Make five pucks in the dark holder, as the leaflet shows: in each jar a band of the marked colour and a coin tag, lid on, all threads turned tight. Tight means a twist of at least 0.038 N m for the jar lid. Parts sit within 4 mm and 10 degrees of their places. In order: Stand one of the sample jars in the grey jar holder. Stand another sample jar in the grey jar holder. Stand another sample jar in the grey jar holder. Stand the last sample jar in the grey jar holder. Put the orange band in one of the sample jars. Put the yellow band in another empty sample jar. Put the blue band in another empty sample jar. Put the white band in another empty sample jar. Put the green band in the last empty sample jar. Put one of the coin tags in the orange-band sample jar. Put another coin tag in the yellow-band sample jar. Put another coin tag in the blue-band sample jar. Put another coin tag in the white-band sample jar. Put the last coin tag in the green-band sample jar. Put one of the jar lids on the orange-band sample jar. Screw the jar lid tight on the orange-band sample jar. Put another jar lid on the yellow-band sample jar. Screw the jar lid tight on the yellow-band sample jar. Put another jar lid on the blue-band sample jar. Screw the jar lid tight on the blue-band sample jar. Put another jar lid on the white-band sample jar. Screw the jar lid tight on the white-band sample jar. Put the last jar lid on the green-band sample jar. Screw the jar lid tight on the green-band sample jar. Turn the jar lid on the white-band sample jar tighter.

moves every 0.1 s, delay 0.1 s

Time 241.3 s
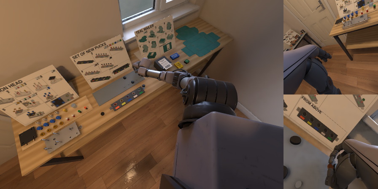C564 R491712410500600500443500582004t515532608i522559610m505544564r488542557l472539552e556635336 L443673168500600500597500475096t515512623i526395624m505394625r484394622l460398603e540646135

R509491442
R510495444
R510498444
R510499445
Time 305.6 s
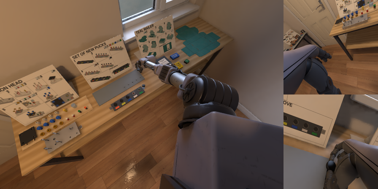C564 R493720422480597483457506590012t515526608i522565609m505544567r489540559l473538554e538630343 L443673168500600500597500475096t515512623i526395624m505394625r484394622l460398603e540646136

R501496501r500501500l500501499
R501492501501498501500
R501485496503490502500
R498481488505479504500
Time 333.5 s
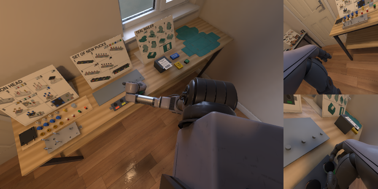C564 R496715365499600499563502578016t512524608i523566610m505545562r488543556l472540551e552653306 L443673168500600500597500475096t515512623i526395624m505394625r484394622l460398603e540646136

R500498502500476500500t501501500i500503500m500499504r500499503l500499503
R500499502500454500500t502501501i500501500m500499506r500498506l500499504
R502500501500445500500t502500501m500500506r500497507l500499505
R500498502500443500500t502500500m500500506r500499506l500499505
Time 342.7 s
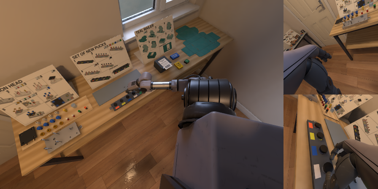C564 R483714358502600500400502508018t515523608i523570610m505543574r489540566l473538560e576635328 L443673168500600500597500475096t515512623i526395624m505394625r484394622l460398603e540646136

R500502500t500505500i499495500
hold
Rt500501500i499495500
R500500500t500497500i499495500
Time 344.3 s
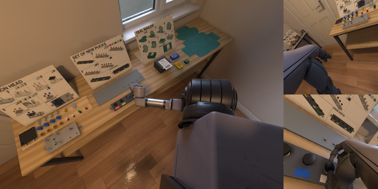C563 R485710360499600498473502596011t513527608i522563610m505543565r488541558l473538553e568646306 L443668171500600500597500475096t515512623i526395624m505394625r484394622l460398603e540641138

R502507495500558499500m500501498r500501499l500501498
R502507494499558499500
R502507494499545498500
R502507495499522498500m500501499r500501499l500501499
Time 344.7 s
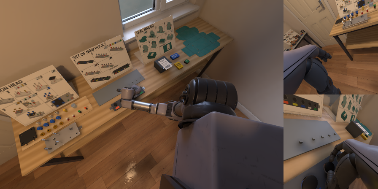C564 R485715357497600499553503585011t513527608i522563610m505544563r488542557l472539551e547656298 L443673168500600500597500475096t515512623i526395624m505394625r484394622l460398603e540646136

R502507496499506498500
hold
hold
R502506496
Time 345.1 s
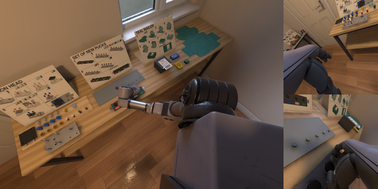C564 R485715357498600499562502578012t513527608i522563610m505545562r488543556l472540550e541656298 L443673168500600500597500475096t515512623i526395624m505394625r484394622l460398603e540646136

R502504497
R501502499t505516494i499484492
R500501499t501506498i499494497
R500501500t499500500i500500499
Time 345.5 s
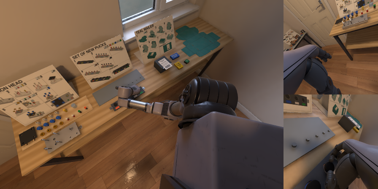C564 R485715357499600499562502578012t514527608i522563610m505545562r488543556l472540550e541656299 L443673168500600500597500475096t515512623i526395624m505394625r484394622l460398603e540646136

Rt499499500i500501500
Ri500501500
Rt500498500i500501500
R500500500t500496500i500503500
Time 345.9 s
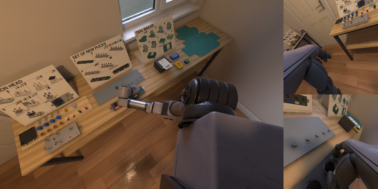C564 R485715357499600498562502578014t513526608i522565610m505545562r488543556l472540550e541656299 L443673168500600500597500475096t515512623i526395624m505394625r484394622l460398603e540646136

Rt500494501i500505500
R500499500t500497500m500500501r500500501l500500501
R500495500t501501500i500503500m500499505r500499505l500499504
R501488500t502502500i500501500m500498507r500497506l501497505
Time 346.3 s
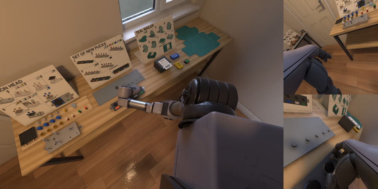C564 R485715357499600498562502578021t513521608i523569610m505545563r488543557l472540551e541656299 L443673168500600500597500475096t515512623i526395624m505394625r484394622l460398603e540646136

R504463500500495500500m500498508r500498507l501498506
R507440499501488500500t501499500i500502500m500500506r500499505
R512442498501481500500t501495500i501505500m500500504l500500503
R514458497500477499500t501492502i501508502r500500502l500500502
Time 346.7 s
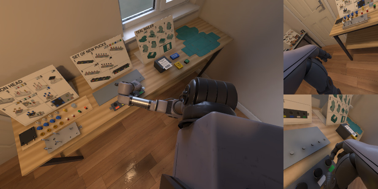C564 R487696357499600500552501585020t515522608i523571610m505543572r489540565l473538558e547655301 L443673168500600500597500475096t515512623i526395624m505394625r484394622l460398603e540646135

R516477497500475499500t501490507i501510507m500500501
R515491498501476500500t500489511i501510510
R512498498500480500500t499490512i500507511
R509499498500485499500i500504507
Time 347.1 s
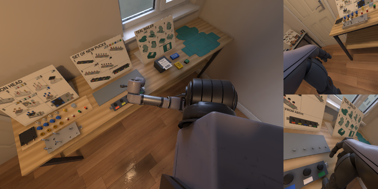C564 R494688355500600500519500598040t515509618i524584619m505543574r489540566l473538559e565651306 L443673168500600500597500475096t515512623i526395624m505394625r484394622l460398603e540646135

R504500499500492500500t500497503i500503503
hold
hold
R500500500500500500500
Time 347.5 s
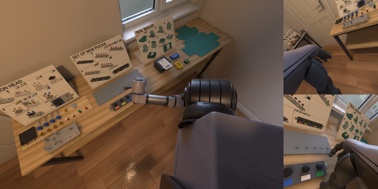C564 R495688355500600500509500600046t515504623i524588624m505543574r489540566l473538559e572648308 L443673168500600500597500475096t515512623i526395624m505394625r484394622l460398603e540646136

hold
hold
hold
hold
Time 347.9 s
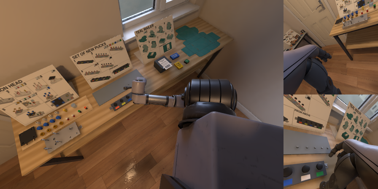C564 R495688355500600500508500600046t515504623i524588624m505543574r489540566l473538559e572648308 L443673168500600500597500475096t515512623i526395624m505394625r484394622l460398603e540646136

hold
hold
hold
hold
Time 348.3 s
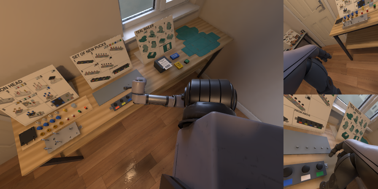C564 R495688355500600500508500600046t515504623i524588624m505543574r489540566l473538559e572648308 L443673168500600500597500475096t515512623i526395624m505394625r484394622l460398603e540646136

done
